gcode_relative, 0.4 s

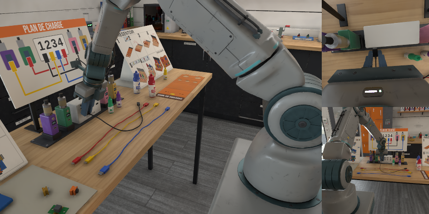R 680 -109 55, 36 1 -93, 1 -100 0, 15. Base. Camera 114 460 427, 39 -82 -42, -90 -43 0

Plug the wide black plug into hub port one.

G91 G1 X7.6 Y0.3 Z0.2 A0.0 B0.0 C0.0 S0.0
M100 (base) -0.4 0.0 0.0
